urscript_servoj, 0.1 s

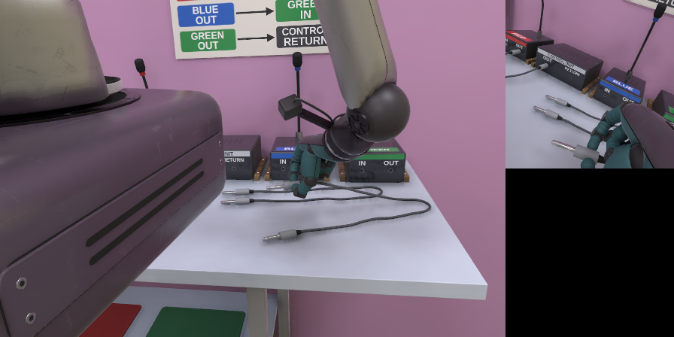R joints 19 62 -15 105 -76 -62 46, 503 -74 65, 6 41 -91, 93 32 21, 2, tips 18 34 106, 19 57 108, 7 45 63, -10 42 56, -22 42 51. Torso joints 761. Base. Camera -139 -214 328, 90 30 -32, 30 -95 -5
servoj([0.3326, 1.0904, -0.2647, 1.8404, -1.3224, -1.0738, 0.8075])
rq_move(250)
set_thumb([0.018, 0.034, 0.106])
set_index([0.019, 0.057, 0.108])
set_middle([0.007, 0.045, 0.063])
set_ring([-0.010, 0.042, 0.056])
set_little([-0.022, 0.042, 0.051])
set_torso([0.761])
set_base([0.000, 0.000, 0.0000])

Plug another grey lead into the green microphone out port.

servoj([0.4086, 1.0388, -0.2135, 1.9934, -0.9963, -1.1408, 0.5827])
rq_move(255)
set_thumb([0.019, 0.041, 0.103])
set_index([0.020, 0.049, 0.104])
set_ring([-0.010, 0.043, 0.055])
set_little([-0.021, 0.041, 0.051])
